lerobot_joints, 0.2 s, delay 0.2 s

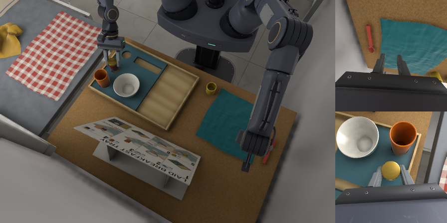R joints 49 30 17 127 -11 -8 -45, 417 -332 851, 52 13 -85, 24 -97 0, 42. L joints 7 59 -9 55 -24 82 -5, 550 347 884, -34 14 -93, -8 -99 -12, 30. Torso joints 537. Base. Camera 879 165 1792, -33 -17 -93, -38 92 -3
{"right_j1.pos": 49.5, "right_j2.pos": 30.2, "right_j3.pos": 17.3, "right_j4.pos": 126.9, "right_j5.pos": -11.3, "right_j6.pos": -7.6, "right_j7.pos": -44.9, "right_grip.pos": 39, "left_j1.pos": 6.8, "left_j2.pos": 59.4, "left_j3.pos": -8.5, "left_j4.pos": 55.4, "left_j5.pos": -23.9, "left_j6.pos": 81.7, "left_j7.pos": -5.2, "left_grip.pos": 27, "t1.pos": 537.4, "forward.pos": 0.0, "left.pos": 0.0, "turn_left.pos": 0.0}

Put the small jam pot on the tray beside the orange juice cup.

{"right_j1.pos": 49.3, "right_j2.pos": 33.8, "right_j3.pos": 15.9, "right_j4.pos": 126.3, "right_j5.pos": -12.1, "right_j6.pos": -10.5, "right_j7.pos": -45.7, "right_grip.pos": 32, "left_j1.pos": 6.8, "left_j2.pos": 59.4, "left_j3.pos": -8.5, "left_j4.pos": 55.4, "left_j5.pos": -23.9, "left_j6.pos": 81.7, "left_j7.pos": -5.2, "left_grip.pos": 27, "t1.pos": 537.5, "forward.pos": 0.0, "left.pos": 0.0, "turn_left.pos": 0.0}
